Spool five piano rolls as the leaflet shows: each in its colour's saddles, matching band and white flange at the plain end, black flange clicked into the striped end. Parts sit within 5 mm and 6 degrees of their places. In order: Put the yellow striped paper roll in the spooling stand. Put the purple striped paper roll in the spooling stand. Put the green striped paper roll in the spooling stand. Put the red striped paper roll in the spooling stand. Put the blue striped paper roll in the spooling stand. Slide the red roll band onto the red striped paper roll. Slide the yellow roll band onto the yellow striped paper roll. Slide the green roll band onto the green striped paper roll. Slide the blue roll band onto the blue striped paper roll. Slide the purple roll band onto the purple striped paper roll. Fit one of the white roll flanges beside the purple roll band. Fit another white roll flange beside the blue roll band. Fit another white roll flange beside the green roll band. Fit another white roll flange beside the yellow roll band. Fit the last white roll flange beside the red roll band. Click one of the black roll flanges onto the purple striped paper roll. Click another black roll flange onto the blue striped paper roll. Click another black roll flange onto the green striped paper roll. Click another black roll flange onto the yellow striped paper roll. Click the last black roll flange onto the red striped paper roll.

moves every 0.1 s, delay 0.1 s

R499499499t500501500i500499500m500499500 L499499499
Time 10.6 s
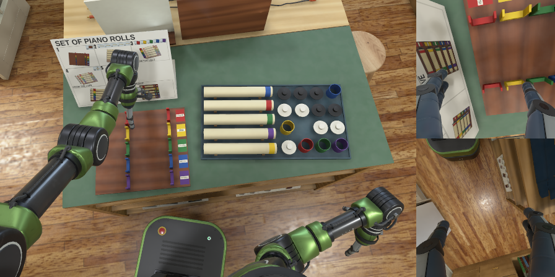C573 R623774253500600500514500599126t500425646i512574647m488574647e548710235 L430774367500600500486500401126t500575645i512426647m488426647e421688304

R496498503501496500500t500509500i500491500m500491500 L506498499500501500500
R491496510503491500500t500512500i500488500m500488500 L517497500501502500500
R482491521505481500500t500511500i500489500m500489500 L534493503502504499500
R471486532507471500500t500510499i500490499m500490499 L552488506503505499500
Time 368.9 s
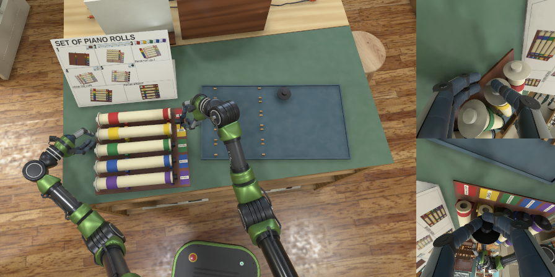C573 R479770353449586493536514408008t500486645i512503644m488518647e541755264 L383790340546574549532435569017t500518645i512483646m488484647e414776242

hold
R500500499
hold
hold
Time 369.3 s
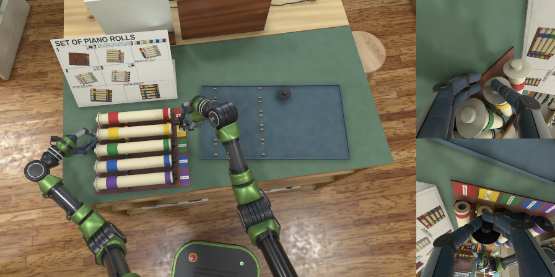C573 R478771353449586493537514408008t500486645i512503644m488518647e541756264 L384790340546574548532435570017t500518645i512483646m488484647e415777242

L501499499
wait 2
R504490502501500500500 L495499499
R506483504502500500500 L490499498
R507486502 L492498498
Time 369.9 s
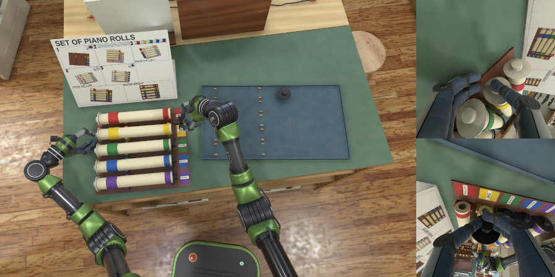C573 R478770353449586493537514408008t500486645i512503644m488518647e541756264 L383790340546575548532435569017t500518645i512483646m488484647e415777242

R504496497499500500500 L499499498
R500506495 L506498499
R496511495 L509498500
R496510496 L508499500
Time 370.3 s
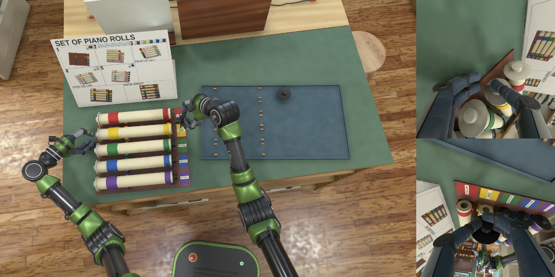C573 R479769353449586493536514408008t500486645i512503644m488518647e541755265 L383790340546574548532435569017t500518645i512483646m488484647e414776242

hold
hold
hold
R501499499m500492498
L501498499
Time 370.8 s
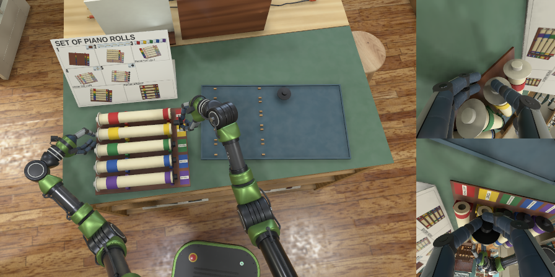C573 R478771353449586493537514408008t500486645i512503644m488518647e541756264 L384790340546575548532435570017t500518645i512483646m488484647e415777242

hold
hold
hold
R503490502502500500500 L495499498
R506483504 L490499498
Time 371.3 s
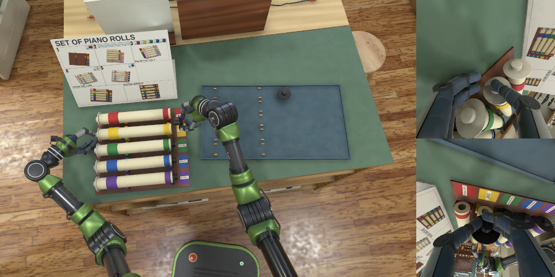C573 R478772353449586493537514408008t500486645i512503644m488518647e541756264 L384790340546575548532435570017t500518645i512483646m488484647e415777242

R506486502 L493499498501499501500
R504496497499500500500 L500499499
R500507495 L506498499
R497511495 L509498499500500500500
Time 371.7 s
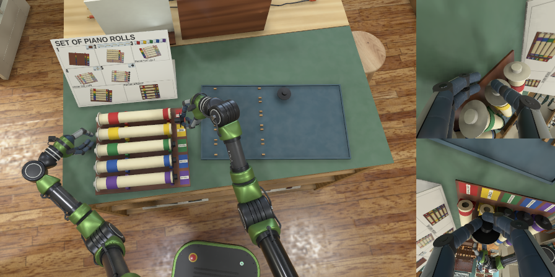C573 R479768354449586494537515408008t500486645i512503644m488518647e541755265 L382790340545574549531435569017t500518645i512483646m488484647e414776242

R496510497 L508499499
hold
hold
hold
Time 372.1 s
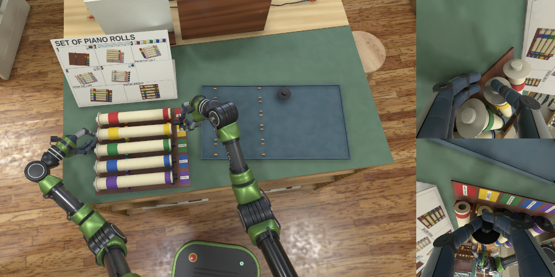C573 R478771353449586493537514408008t500486645i512503644m488518647e541756264 L384790340545574549531435569017t500518645i512483646m488484647e415777242

hold
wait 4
R504490502501500500500 L494498499
R506483504502500501500 L490498498
R506486502 L492498498
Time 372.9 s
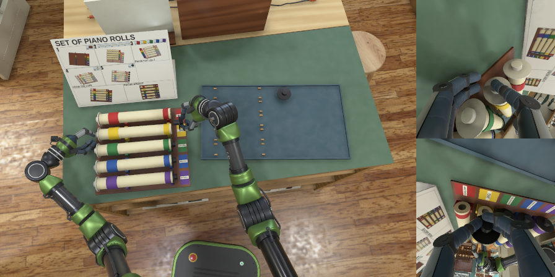C573 R478771353449586493537514408008t500486645i512503644m488518647e541756264 L384790340545574549531435569017t500518645i512483646m488484647e415777242

R504496497499500500500 L499499498
R499506494 L506499499
R496511495 L509499500
R496510496 L508499500
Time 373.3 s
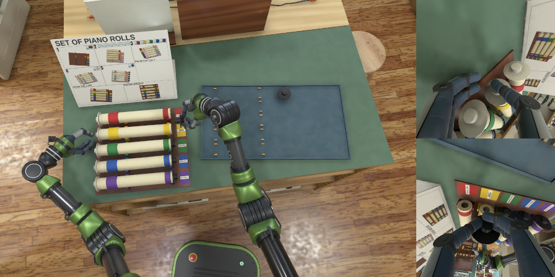C573 R479769354449586493536515408008t500486645i512503644m488518647e541755265 L382790340545574549531435569017t500518645i512483646m488484647e414776242

R498506498
hold
hold
hold
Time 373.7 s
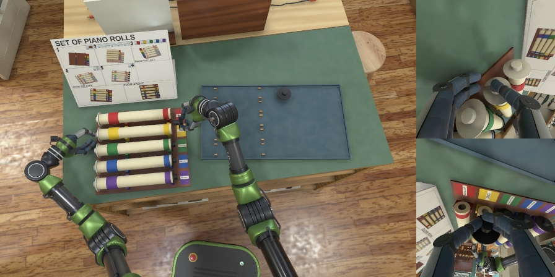C573 R478772353449586493537514408008t500486645i512503644m488518647e541756264 L384790340545574549531435569017t500518645i512483646m488484647e415777242

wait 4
R504490502501500500500 L495498498
R506482504502500501500 L490498498
R506485502 L492498498
R504496497499500500500 L499499498
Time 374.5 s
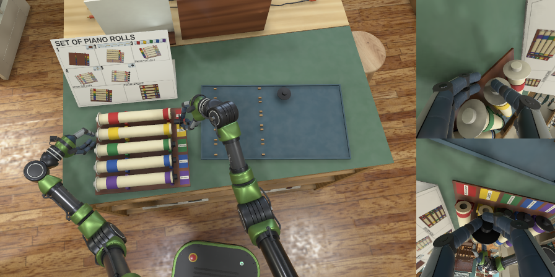C573 R479769354449586494536515408008t500486645i512503644m488518647e541755265 L383790340545574549532435569017t500518645i512483646m488484647e414777242

R500507495 L506499499
R496512495 L510499500
R496510496
L505499499
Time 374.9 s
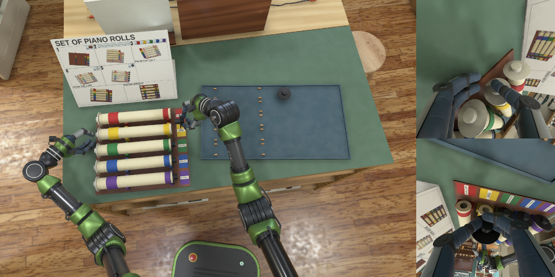C573 R479770353449586493536514408008t500486645i512503644m488518647e541755265 L383790340545574549531435569017t500518645i512483646m488484647e414777242

hold
hold
hold
R501499499
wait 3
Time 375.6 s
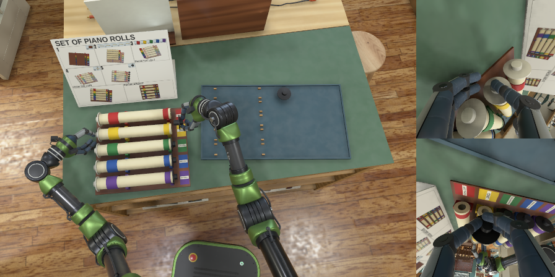C573 R478772353449586493536514408008t500486645i512503644m488518647e541756264 L384790340545574549531435569017t500518645i512483646m488484647e415777242

R503490502502500500500 L495498498
R506482504 L490498498
R506486502 L492499498
R504496497499500500500 L499499499
R500507495 L506499500
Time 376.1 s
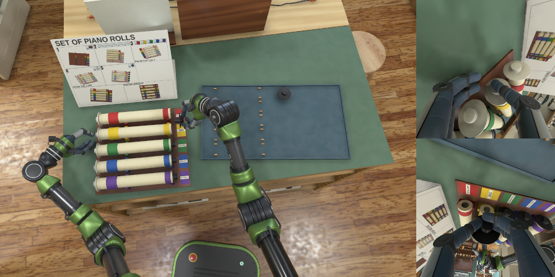C573 R479768354449586494536515408008t500486645i512503644m488518647e541755265 L382790340545574549532435569017t500518645i512483646m488484647e414776242

R496511496 L510499500
R496510497
L505499499
hold
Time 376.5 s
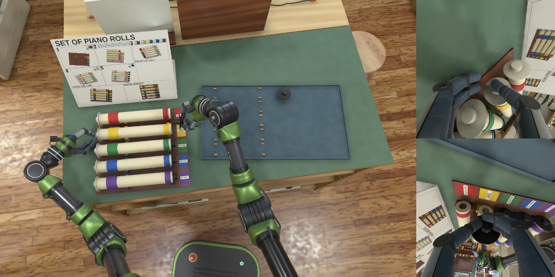C573 R479771353449586493536514408008t500486645i512503644m488518647e541756264 L384790340545575549531435569017t500518645i512483646m488484647e415777242

hold
hold
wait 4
R504490502501500500500 L495498498
R506483504502500501500 L490498498
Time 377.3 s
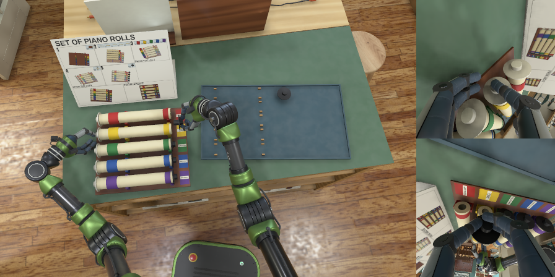C573 R478771353449586493536514408008t500486645i512503644m488518647e541756264 L384790340545574549531435569017t500518645i512483646m488484647e415777242

R506486502 L492498498
R504496497499500500500 L499499499
R499507495 L506499499
R496511495 L510499500
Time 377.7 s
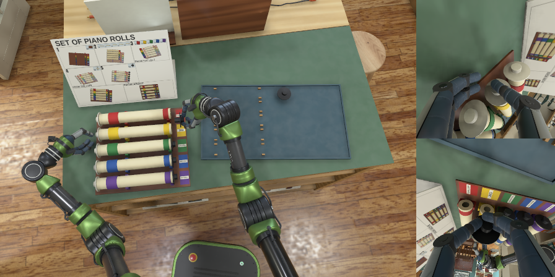C573 R480768354449586494536515408008t500486645i512503644m488518647e541755265 L382790340545574549531435569017t500518645i512483646m488484647e414776242

R496510496
hold
hold
hold
